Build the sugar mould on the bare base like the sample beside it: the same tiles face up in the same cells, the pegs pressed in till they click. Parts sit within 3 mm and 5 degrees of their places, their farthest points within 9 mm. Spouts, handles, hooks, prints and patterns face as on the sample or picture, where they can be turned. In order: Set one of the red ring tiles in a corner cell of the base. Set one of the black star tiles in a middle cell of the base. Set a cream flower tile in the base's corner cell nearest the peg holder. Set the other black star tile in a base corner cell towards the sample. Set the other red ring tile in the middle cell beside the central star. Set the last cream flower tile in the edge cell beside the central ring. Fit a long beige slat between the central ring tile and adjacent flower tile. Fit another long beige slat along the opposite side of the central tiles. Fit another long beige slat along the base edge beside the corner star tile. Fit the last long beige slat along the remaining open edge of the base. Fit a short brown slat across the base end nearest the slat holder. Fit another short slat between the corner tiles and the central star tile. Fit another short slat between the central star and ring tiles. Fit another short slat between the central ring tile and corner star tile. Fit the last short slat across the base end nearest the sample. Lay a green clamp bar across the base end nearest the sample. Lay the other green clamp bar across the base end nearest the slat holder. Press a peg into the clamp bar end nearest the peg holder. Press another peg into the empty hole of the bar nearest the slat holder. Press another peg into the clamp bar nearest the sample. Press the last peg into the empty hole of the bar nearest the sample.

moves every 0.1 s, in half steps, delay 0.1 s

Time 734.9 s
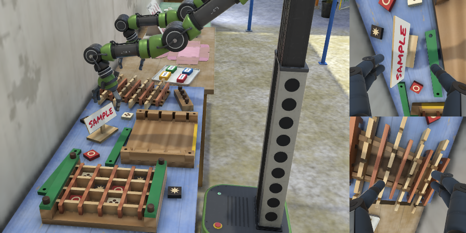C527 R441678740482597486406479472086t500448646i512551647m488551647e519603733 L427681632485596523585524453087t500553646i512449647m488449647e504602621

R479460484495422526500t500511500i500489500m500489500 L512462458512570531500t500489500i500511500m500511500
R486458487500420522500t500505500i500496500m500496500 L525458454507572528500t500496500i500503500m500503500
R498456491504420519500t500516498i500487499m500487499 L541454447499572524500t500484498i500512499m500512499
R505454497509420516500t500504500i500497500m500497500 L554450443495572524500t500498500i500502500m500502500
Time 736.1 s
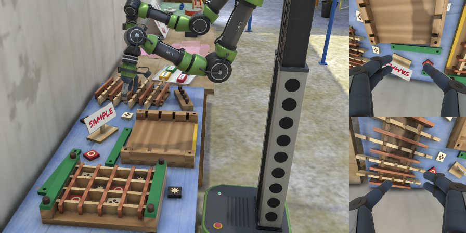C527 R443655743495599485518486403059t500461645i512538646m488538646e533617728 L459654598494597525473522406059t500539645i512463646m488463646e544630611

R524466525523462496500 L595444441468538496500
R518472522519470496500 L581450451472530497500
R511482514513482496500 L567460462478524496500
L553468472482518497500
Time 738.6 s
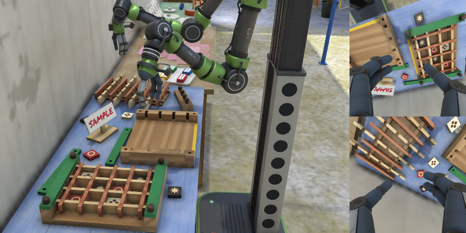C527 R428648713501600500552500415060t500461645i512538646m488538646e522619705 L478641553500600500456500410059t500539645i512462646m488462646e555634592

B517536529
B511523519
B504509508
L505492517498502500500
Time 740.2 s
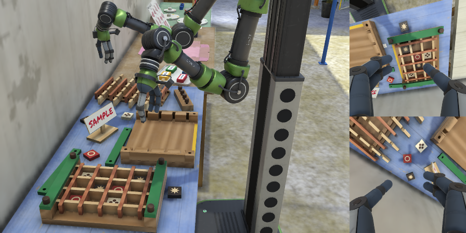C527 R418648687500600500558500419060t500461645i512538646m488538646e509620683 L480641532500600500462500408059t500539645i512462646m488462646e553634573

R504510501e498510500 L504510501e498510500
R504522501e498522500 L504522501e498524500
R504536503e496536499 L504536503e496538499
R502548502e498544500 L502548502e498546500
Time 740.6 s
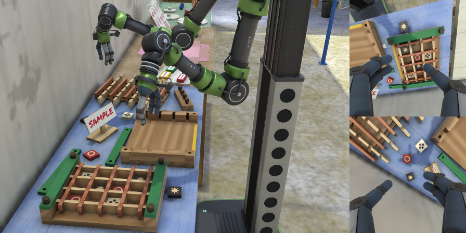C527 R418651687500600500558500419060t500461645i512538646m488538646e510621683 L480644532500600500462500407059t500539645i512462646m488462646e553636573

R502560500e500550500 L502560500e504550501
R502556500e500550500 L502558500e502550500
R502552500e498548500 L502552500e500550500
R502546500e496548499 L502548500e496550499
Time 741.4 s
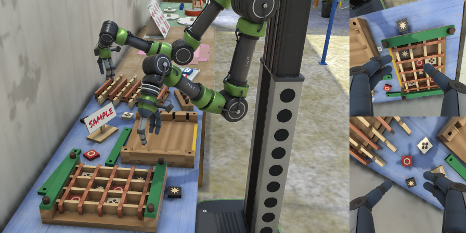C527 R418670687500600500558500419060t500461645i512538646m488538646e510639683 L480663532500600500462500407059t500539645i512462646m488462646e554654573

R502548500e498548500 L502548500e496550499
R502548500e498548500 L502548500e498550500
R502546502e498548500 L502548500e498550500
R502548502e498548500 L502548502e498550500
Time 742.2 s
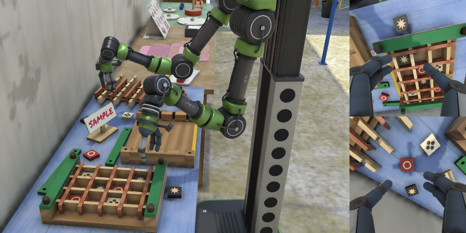C527 R418688687500600500558500419060t500461645i512538646m488538646e510657683 L480681532500600500462500407059t500539645i512462646m488462646e554671573

R502532500e494544499 L502532500e491546496
R502518500e494528499 L502518500e493530496
hold
hold
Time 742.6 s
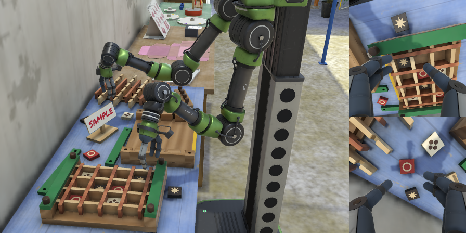C527 R418693687500600500558500419060t500461645i512538646m488538646e509665682 L480686532500600500462500408059t500539645i512462646m488462646e553679573

hold
R504514501
R504530503
R504552503
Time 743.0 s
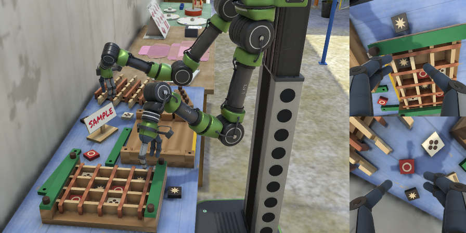C527 R418694687500600500558500419060t500461645i512538646m488538646e509665682 L480686532500600500462500407059t500539645i512462646m488462646e553680573

R501566504
R503576505
R503578505500502502500
R504566503
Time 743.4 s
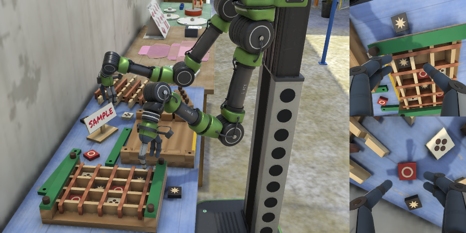C527 R418706688501600500558500419060t500461645i512538646m488538646e512666683 L480686532500600500462500407059t500539645i512462646m488462646e553680573

R502550502
R502528502
hold
R502502500
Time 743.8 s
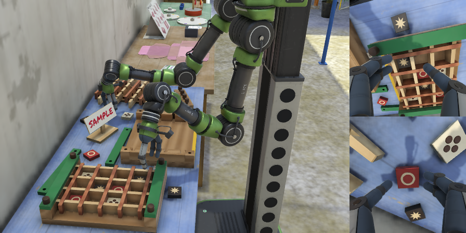C527 R418714688500600500557500418060t500461645i512538646m488538646e514668683 L480686532500600500462500407059t500539645i512462646m488462646e553680573

hold
hold
R500506500500504500500
R500514500500508500500
R500524500
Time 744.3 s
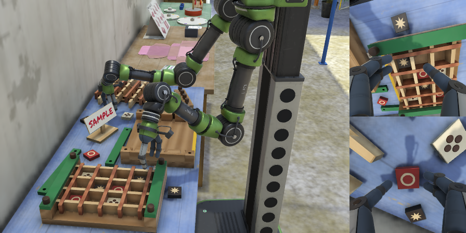C527 R418715688500600500556500417060t500461645i512538646m488538646e514668683 L480686532500600500462500407059t500539645i512462646m488462646e553680573

R502528500
R502520500
R502510500
hold
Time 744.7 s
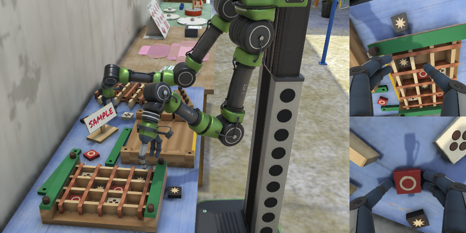C527 R418719688500600500554500416060t500461645i512538646m488538646e513667683 L480686532500600500462500407059t500539645i512462646m488462646e553680573

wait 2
R502500500t500505500i500495500m500495500
R502502500
Rt500505500i500495500m500495500
Rt500505500i500495500m500495500
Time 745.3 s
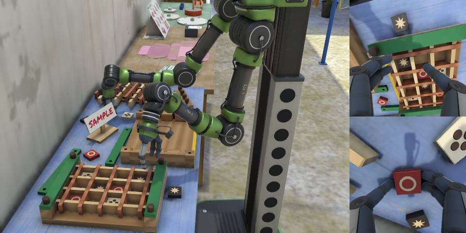C527 R418720688500600500554500416052t500465645i512534646m488534646e513667683 L480686532500600500462500407059t500539645i512462646m488462646e553680573

Rt500505500i500495500m500495500
Rt500505500i500495500m500495500
Rt500505499i500496499m500496499
R502496500t500519495i500486497m500486497
R504482501t500530488i500477493m500477493
R507464497500498500500t500533486i500474492m500474492
R523444486498490500500t500533486i500472491m500472491
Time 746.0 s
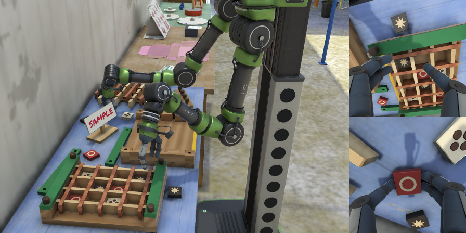C527 R418719688500600500554500416043t500470645i512531646m488531646e513667683 L480686532500600500462500407059t500539645i512462646m488462646e553680573

R544432472498480500500t500531487
R572426453498468500500
R594428439500458500500
R605432431500452498500
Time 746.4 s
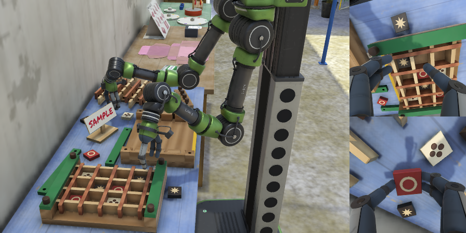C527 R424709683500600499563499422043t500471644i512531646m488531646e519671683 L480686532500600500462500407059t500539645i512462646m488462646e553680573

R610438428500450498500
R615454425498448498500
R618472421498446498500
R622488418499446496500
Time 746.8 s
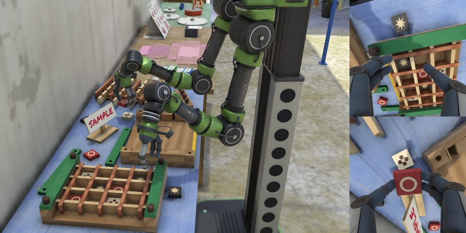C527 R443698670500600500583500444043t500471644i512531646m488531646e534676681 L480686532500600500462500407059t500539645i512462646m488462646e553680573

R622498418499446496500
R619512422498446498500
R608528430498450498500
R577550450498464498500
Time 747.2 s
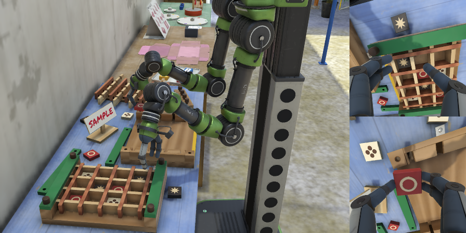C527 R464697656502600500597498474043t500471644i512531646m488531646e550680684 L480686532500600500462500407059t500539645i512462646m488462646e553680573

R544570472498480498500
R518574489
R507562497
R502536500
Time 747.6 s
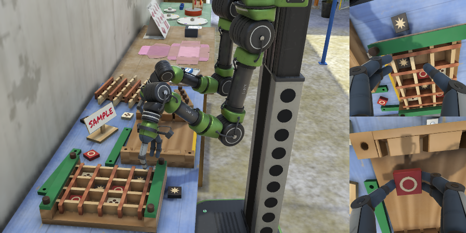C527 R474707649503600500600497490043t500471644i512531646m488531646e560681688 L480686532500600500462500407059t500539645i512462646m488462646e553680573

R502516500
hold
hold
hold
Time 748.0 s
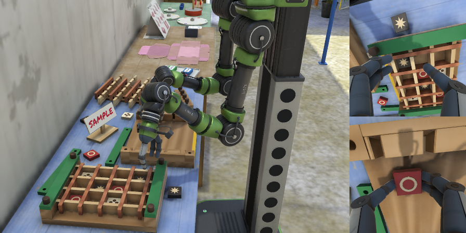C527 R474712649503600500600497490043t500471644i512531646m488531646e562681689 L480686532500600500462500408059t500539645i512462646m488462646e553680573

R500504502
R498508502500500502500
R498510502
R500508502
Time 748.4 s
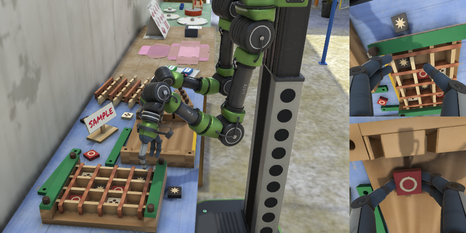C527 R474713649502600499600498491043t500471644i512531646m488531646e562681689 L480686532500600500462500407059t500539645i512462646m488462646e553680573

R502506500
R502502500
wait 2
R502500500t500516496i500485497m500485497
R502502500t500500501i500499500m500499500
Rt500499500i500501500m500501500
Rt500498500i500503500m500503500
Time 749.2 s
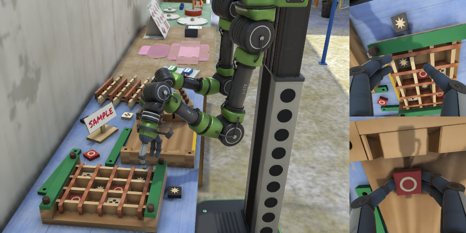C527 R474714649502600499600498491044t500470645i512531647m488531647e562681689 L480686532500600500462500407059t500539645i512462646m488462646e553680573

R502502502t500497499i500504500m500504500
Rt500494500i500506500m500506500
Rt500493501i500504500m500504500
Rt500493501
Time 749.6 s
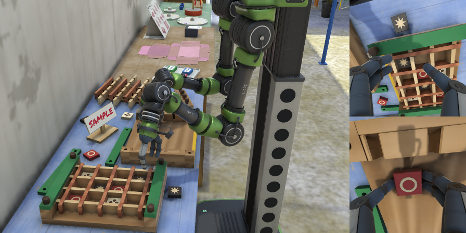C527 R474715649502600499600498491054t500465644i512536647m488537647e562681689 L480686532500600500462500407059t500539645i512462646m488462646e553680573

Rt500494501i500501500
R502490500t500495501
R502474500
R500448500t500499500
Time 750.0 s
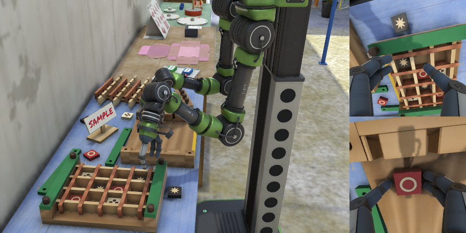C527 R474714649502600500600498490062t500459646i512538647m488538647e562681689 L480686532500600500462500407059t500539645i512462646m488462646e553680573

R500422502t500502500
R485400505500504500500
R459386510500510500500
R434382515500514500500
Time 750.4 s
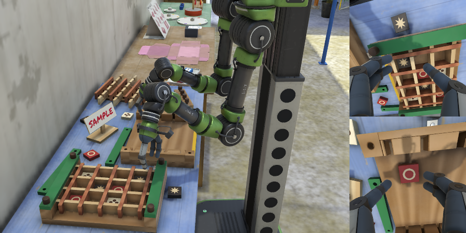C527 R472700649502600499599498489061t500460646i512538647m488538647e558681687 L480686532500600500462500407059t500539645i512462646m488462646e553680573

R416384520500518500500
R402402523502520500500
R386430528502524500500
R373460532502526502500
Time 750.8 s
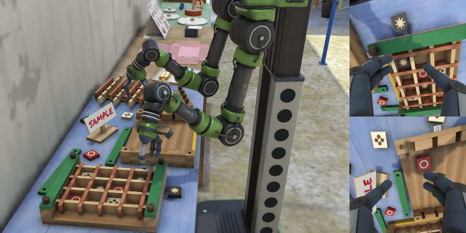C527 R456681653502600499598498478060t500460646i512538647m488538647e539677678 L480686532500600500462500407059t500539645i512462646m488462646e553680573

R365480534500528502500
R361492534500528502500
R357498535500530502500
R357500535502530502500
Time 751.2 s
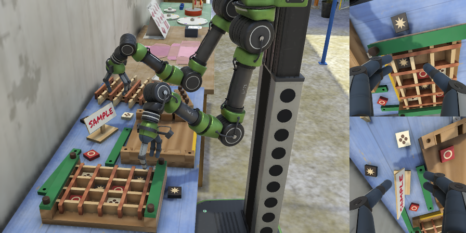C527 R432677659502600499592498462060t500460646i512538647m488538647e519669675 L480686532500600500462500407059t500539645i512462646m488462646e553680573

R357500535501530504500
R369520531501526504500
R391556525501522504500
R418596521501518504500
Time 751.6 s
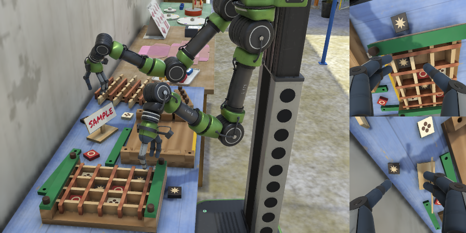C527 R407679665501600499584499446060t500460646i512538647m488538647e501657674 L480686532500600500462500407059t500539645i512462646m488462646e553680573

R444624513499512504500
R461634511500508502500
R472630507500506502500
R481610504
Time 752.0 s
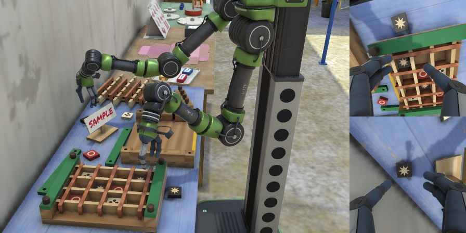C527 R396700667501600500580499440060t500460646i512538647m488538647e495652675 L480686532500600500462500407059t500539645i512462646m488462646e553680573

R489586502
R496556501500502502500
R500528500
hold
